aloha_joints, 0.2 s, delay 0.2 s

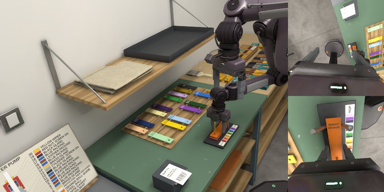R joints -22 -2 6 115 4 -92 145, 334 -261 47, 0 0 -100, -42 91 0, 47. L joints 131 1 -117 75 -78 46 158, 512 -6 447, 0 0 -100, 0 -100 0, 110. Torso joints 866. Base. Camera 1116 641 909, -35 -81 -47, -88 45 -13
[2.281, 0.024, -2.034, 1.306, -1.366, 0.795, 2.763, 1.00, -0.393, -0.041, 0.104, 2.006, 0.071, -1.610, 2.526, 0.43, 0.866, 0.000, 0.000, 0.000]

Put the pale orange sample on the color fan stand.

[2.281, 0.023, -2.035, 1.305, -1.366, 0.795, 2.763, 1.00, -0.375, -0.043, 0.127, 2.053, 0.073, -1.675, 2.502, 0.43, 0.866, 0.000, 0.000, 0.000]
